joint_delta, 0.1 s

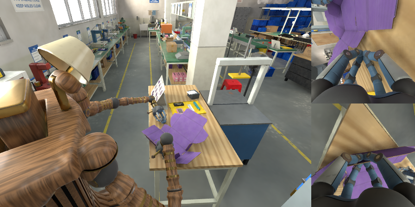R joints 54 44 -86 131 51 -98 12, 542 -57 65, 20 33 -92, 57 73 38, 2, tips 0 -11 178, 11 -1 178, 0 11 178, -11 1 179. L joints 49 65 -84 54 127 -81 -52, 779 271 42, -3 -87 -50, -70 37 -61, 2, tips 0 11 179, 12 0 180, 0 -11 180, -12 0 180. Torso joints 284. Base. Camera 65 -664 1019, 46 70 -54, 83 -55 0

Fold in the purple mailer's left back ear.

R500499500495502501499498t499523484i467508475m498467474r535488473 L448493515448496507486498t500495498i493500497m500506497r507500497 B500500500
